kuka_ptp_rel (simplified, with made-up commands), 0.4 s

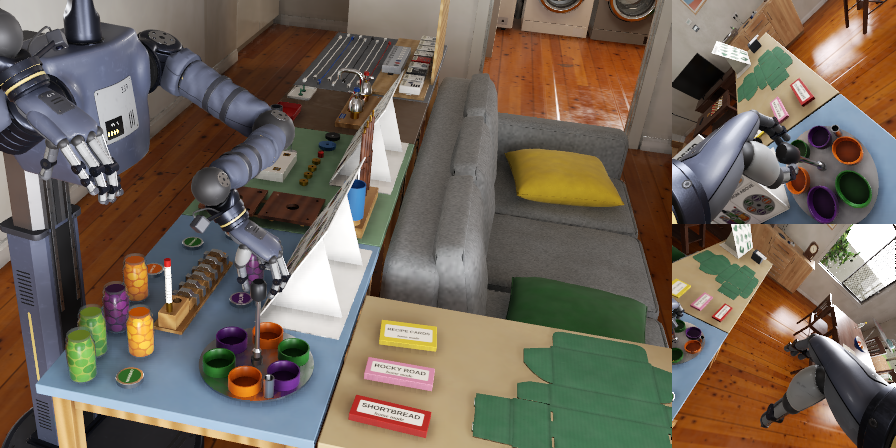R joints 38 116 -10 109 113 -74 13, 384 -459 537, 0 0 -100, 100 0 0, 96, tips 15 -12 123, 21 106 124, 4 106 125, -13 107 122, -28 104 102. L joints 71 -1 -89 90 34 -96 95, 505 -114 190, 0 0 -100, -99 -13 0, 37, tips 15 -21 124, 23 -73 125, 6 -73 126, -10 -40 66, -21 -39 60. Torso joints 770. Base. Camera 1057 -1274 1034, -29 83 -48, 93 36 7

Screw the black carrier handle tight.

R: PTP_REL {A1 0.45, A2 -0.15, A3 -0.61, A4 -0.03, A5 -0.12, A6 0.06, A7 -0.21}
L: PTP_REL {A1 -0.27, A2 -3.52, A3 0.17, A4 -4.23, A5 0.44, A6 -5.43, A7 7.64}
L: GRIP(30.8)
L: SET_thumb({thumb_x 0.6, thumb_y -5.1, thumb_z 0.0})
L: SET_index({index_x 0.0, index_y 4.1, index_z 0.0})
L: SET_middle({middle_x 0.0, middle_y 6.1, middle_z 0.0})
SET_torso({t1 1.0})
